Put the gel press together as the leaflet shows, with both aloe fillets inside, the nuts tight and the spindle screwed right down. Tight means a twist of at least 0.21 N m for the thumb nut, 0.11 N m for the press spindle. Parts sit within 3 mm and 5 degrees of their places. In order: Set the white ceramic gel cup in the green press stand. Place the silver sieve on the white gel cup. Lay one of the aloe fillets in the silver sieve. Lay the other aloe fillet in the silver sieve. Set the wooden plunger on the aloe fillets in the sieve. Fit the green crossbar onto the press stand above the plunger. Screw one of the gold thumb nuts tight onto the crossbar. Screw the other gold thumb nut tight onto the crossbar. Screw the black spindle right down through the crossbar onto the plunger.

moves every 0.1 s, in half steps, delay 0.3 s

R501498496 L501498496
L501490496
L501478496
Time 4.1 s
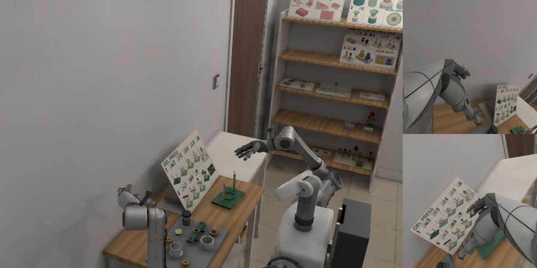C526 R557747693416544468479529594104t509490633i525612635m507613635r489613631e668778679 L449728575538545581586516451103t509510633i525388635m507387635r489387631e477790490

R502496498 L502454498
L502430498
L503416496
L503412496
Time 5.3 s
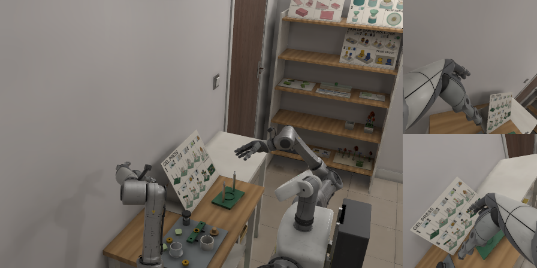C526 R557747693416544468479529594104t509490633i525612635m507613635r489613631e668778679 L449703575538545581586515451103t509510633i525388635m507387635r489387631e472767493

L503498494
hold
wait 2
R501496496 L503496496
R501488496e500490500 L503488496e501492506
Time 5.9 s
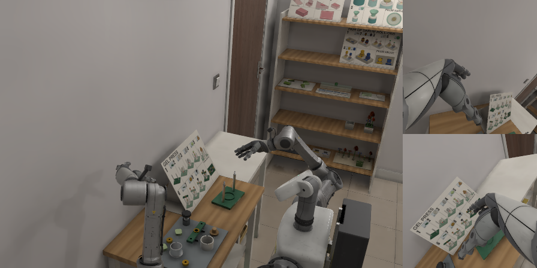C526 R557747693416544468479529594104t509490633i525612635m507613635r489613631e668778679 L449703575538545581586516451103t509510633i525388635m507387635r489387631e472767493

R503478496e500480500 L501478496e501482506
R502468498e500470500 L503468496e499472504
R502462498e500462502 L503462496e500464502
R500452498e497454504 L503452496e500456502
R501444496e495448505 L501446496e500448502
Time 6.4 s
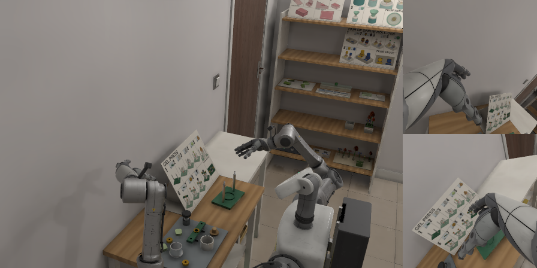C526 R557745693416544468479529594104t509490633i525612635m507613635r489613631e668775679 L449700575538545581586516451103t509510633i525388635m507387635r489387631e472765494

R501444496e497448504 L501446496e500450502
R503452496e500454502 L501454496e500456502
R502460498e500462500 L502462498e500464502
R500460498e498460500 L502460498e500462502
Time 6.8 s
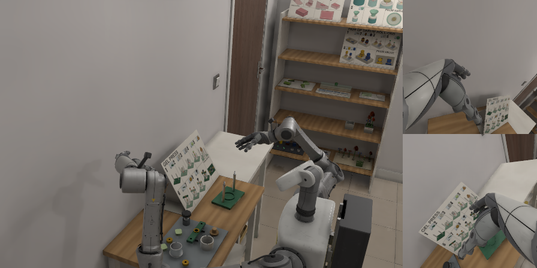C526 R557734693416544468479529594104t509490633i525612635m507613635r489613631e668766680 L449690575538545581586516451103t509510633i525388635m507387635r489387631e472756494

R501456496e500456500 L501456496e500458500
R503454496e500454502 L501454496e500456500
R503458496e498460502 L503458496e500462502
R500460498e498462502 L503460496e500464502
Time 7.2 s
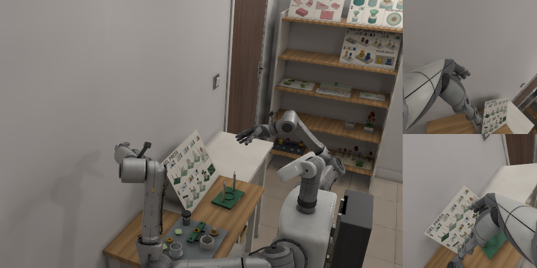C526 R557726693416544468479529593104t509490633i525612635m507613635r489613631e668757680 L449681575538545581586516451103t509510633i525388635m507387635r489387631e472747494

R500460498e498462500 L501462496e500464502
R501456496e500458500 L501458496e500460500
R503454496e500454500 L503454496e500456502
R503456496e500456500 L503456496e500458502
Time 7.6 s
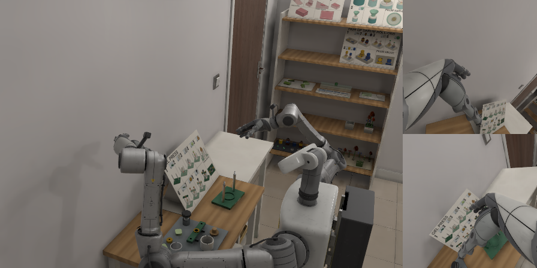C526 R557717693416544468479529594104t509490633i525612635m507613635r489613631e668749680 L450673575538545581586516451103t509510633i525388635m507387635r489387631e472738494

R503456496e498456502 L503456496e500458502
R501458496e498458502 L501458496e500460500
R501456496e498458502 L501458496e500460502
R501456496e498458500 L501458496e500460502
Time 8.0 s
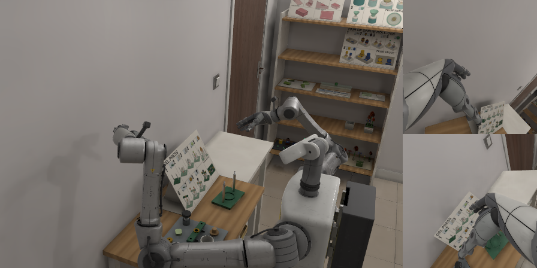C526 R557708693416544468479529594104t509490633i525612635m507613635r489613631e668740680 L450664575538545581586516451103t509510633i525388635m507387635r489387631e472729494

R503456496e500456500 L503456496e500458502
R502456498e500456500 L503456496e500458502
R502454498e498454502 L503456496e500458502
R501456496e498456502 L501456496e500460500
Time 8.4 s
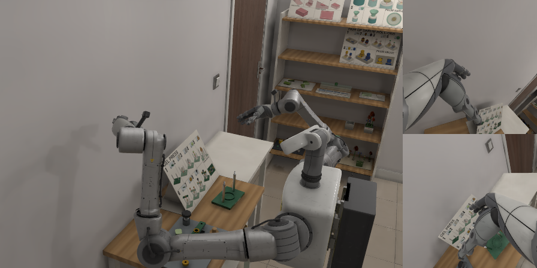C526 R557699693416544468479529593104t509490633i525612635m507613635r489613631e668731680 L449655575538545581586515451103t509510633i525388635m507387635r489387631e472721494

R501458496e498458502 L501458496e500460500
R501460496e500460500 L503462496e500464500
R503468496e503466496 L503470496e502472500
R503478496e505476497 L503480496
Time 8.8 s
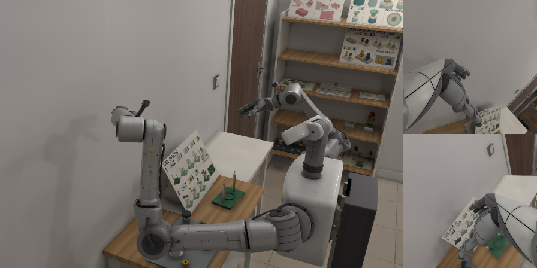C526 R557691693416544468479529593104t509490633i525612635m507613635r489613631e668722680 L449646575538545581586516451103t509510633i525388635m507387635r489387631e472712494

Re500488500 L503488496
hold
hold
hold
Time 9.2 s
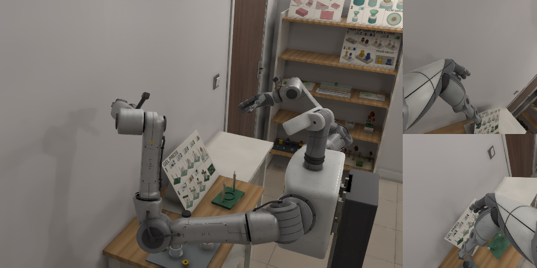C526 R557685693416544468479529593104t509490633i525612635m507613635r489613631e668715679 L450641575538545581586516451103t509510633i525388635m507387635r489387631e472705494

hold
hold
B494500500
B480499499
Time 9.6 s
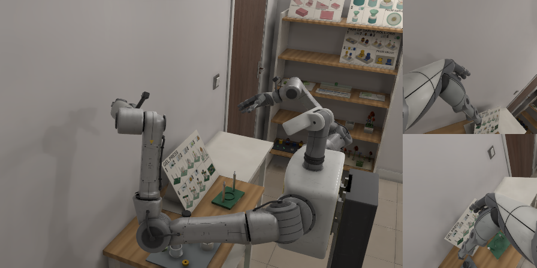C526 R557685693416544468479529593104t509490633i525612635m507613635r489613631e668715679 L449641575538545581586515451103t509510633i525388635m507387635r489387631e472705494

B465498498
B453497497
B445497497
B443497497
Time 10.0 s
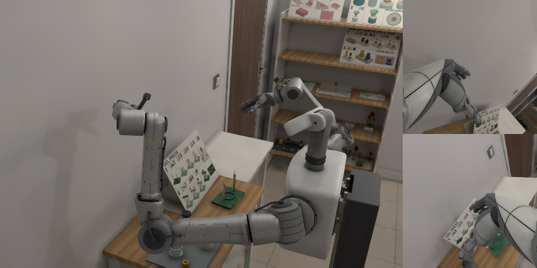C526 R560686692416544468480529593104t509490633i525612635m507613635r489613631e672715678 L452642574539545581586515451103t509510633i525388635m507387635r489387631e475705493

B448498497
B458498497
L486506500 B471499498
hold
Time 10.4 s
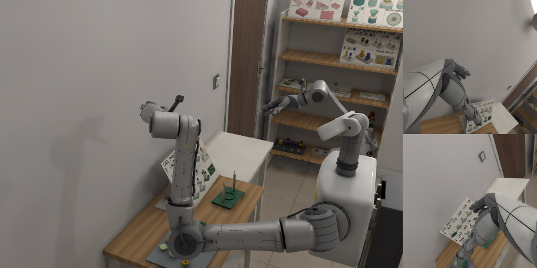C526 R586685684415543469480529594104t509490633i525612635m507613635r489613631e693716670 L478640567539545580585516450103t509510633i525388635m507387635r489387631e495705486

hold
hold
hold
hold
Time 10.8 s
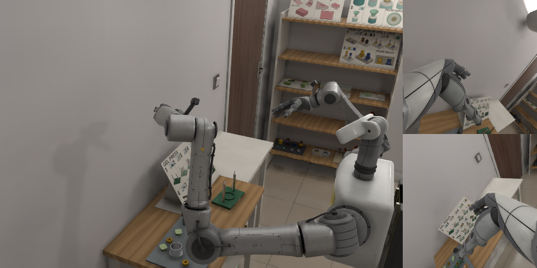C526 R596685681415543469481529594104t509490633i525612635m507613635r489613631e706715666 L487640564539545580585516450103t509510633i525388635m507387635r489387631e507705483

hold
hold
hold
hold
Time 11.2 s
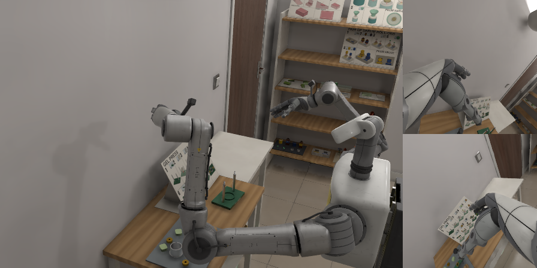C526 R594685681415544469481529594104t509490633i525612635m507613635r489613631e706715666 L485641565539545580585516450103t509510633i525388635m507387635r489387631e506705483

hold
hold
hold
Rr500491501
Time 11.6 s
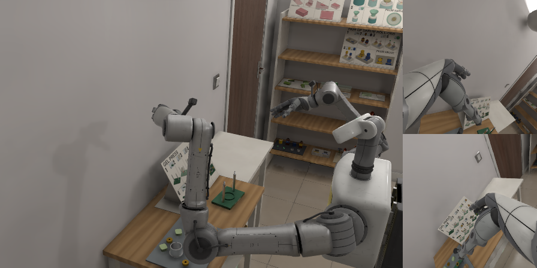C526 R594685681415544469481529594104t509490633i525612635m507613635r489613631e706715666 L485641565539545580585515450103t509510633i525388635m507387635r489387631e507705483

Rr499460495
Ri501500500r500434467
Rr500443446
Rr502472451
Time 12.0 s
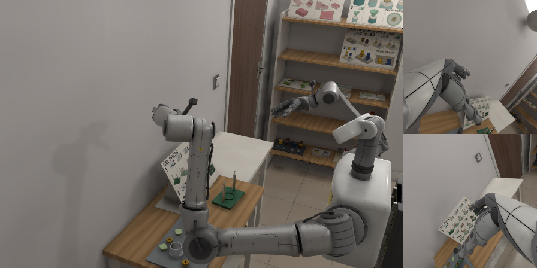C526 R595685681415544469481529594104t509490633i525612635m507613635r489608632e706715666 L485641565539545580585516450103t509510633i525388635m507387635r489387631e507705483

Rr501494473
Rr501500490
Rr500500495
R501498496r500501497
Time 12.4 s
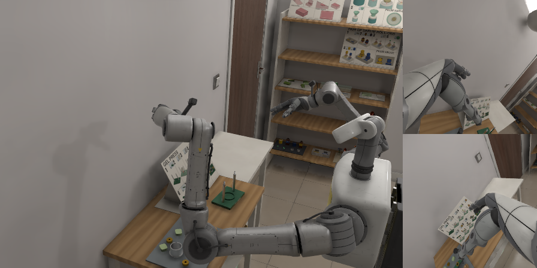C526 R595685681415544469481529594104t509490633i526612635m507613635r489543579e706715666 L485641565539545580585516450103t509510633i525388635m507387635r489387631e507705483

R495496493495500503500
R488494486491500509500
R481492479484498514500e494504503
R472488472475498519500e491506505
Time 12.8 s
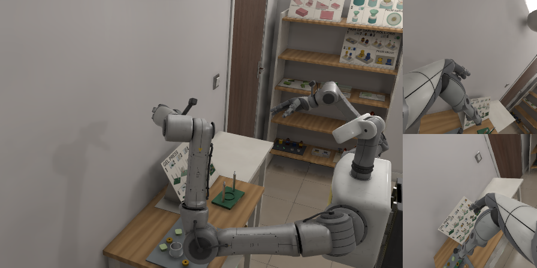C526 R594685681415543469481529594104t509490633i526612635m507613635r489543572e706715666 L485641565539545580585516450103t509510633i525388635m507387635r489387631e507705483

R465484465464498525500e489508505
R459480458455496530500e483514506
R456476453445494533500e479518507
R455470449435494535500e479518507
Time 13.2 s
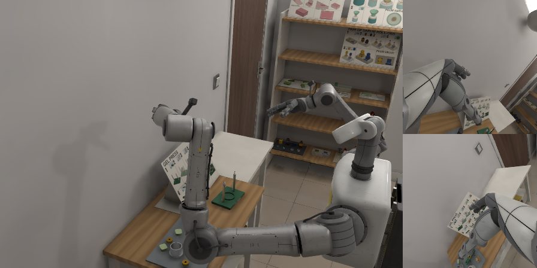C526 R589683676412529463476540588104t509490633i526612635m507613635r489544572e704716666 L485641565539545580585516450103t509510633i525388635m507387635r489387631e506705483

R455466449422492536500e475520509
R456462452410490536500e475524509
R460460456398488534500e471526508
R463462463389486531500e469528508
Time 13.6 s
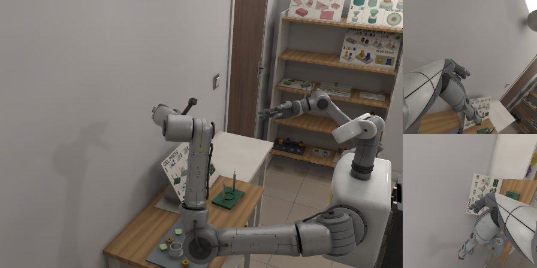C526 R579676667411490456461566564104t509490633i526612635m507613635r489544572e701719668 L485641565539545580585516450103t509510633i525388635m507387635r489387631e507705483

R464466471379484528500e464528509
R464472481370480522500e460530509
R463482491362476517500e458530508
R462494501359472513500
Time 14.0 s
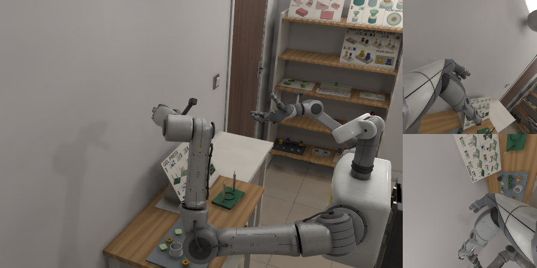C526 R571666659422443476441581501104t509490633i526612635m507613635r489544572e695723669 L485641565539545580585516450103t509510633i525388635m507387635r489387631e507705483

R458510508353470510500
R452526511350470505500
R448542513350470503500e449528507
R444558508350470501500e449528507
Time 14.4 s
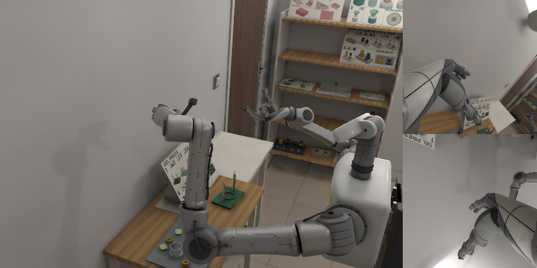C526 R562663661428437529441534426104t509490633i526612635m506613635r489544572e688728671 L485641565539545580585516450103t509510633i525388635m507387635r489387631e507705483

R443574504351474499500e449526505
R442586498353478498500e451518505
R445598492359484497500e453512506
R450604485366492493500e453512506
